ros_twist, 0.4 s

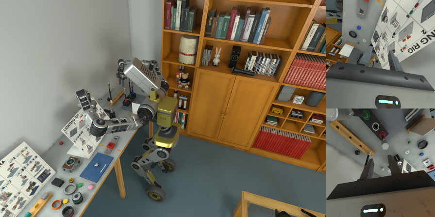R 478 -273 256, 7 12 -99, -87 50 0, 40. L 442 224 315, 11 -33 -94, 95 32 0, 45. Base. Camera -389 1094 1227, 24 -75 -62, -94 -33 3

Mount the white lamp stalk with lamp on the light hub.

right_twist: {linear: {x: 0.187, y: 0.036, z: 0.092}, angular: {x: -0.19, y: 0.10, z: 0.00}}
right_gripper: {position: 0.040}
left_twist: {linear: {x: 0.000, y: 0.000, z: 0.000}, angular: {x: 0.00, y: 0.00, z: 0.00}}
left_gripper: {position: 0.045}
cmd_vel: {linear: {x: 0.000, y: 0.000}, angular: {z: 0.000}}
